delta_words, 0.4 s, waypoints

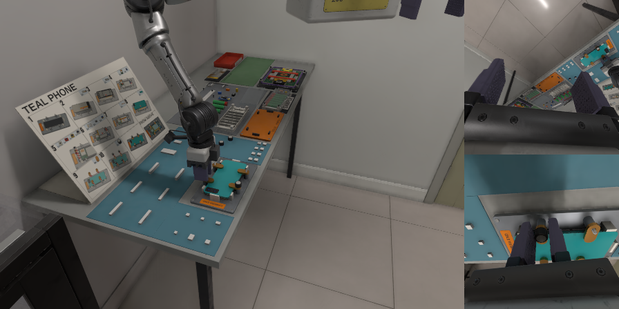R -83 563 734, 0 100 -1, 23 1 97, 21. L 384 122 673, 0 100 0, -97 0 -24, 94. Base. Camera 1413, 0 56 83, 100 0 0

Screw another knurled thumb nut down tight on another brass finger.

R right 5 near 3 tipaway 0 close 1 L left 1 away 1 B500500500
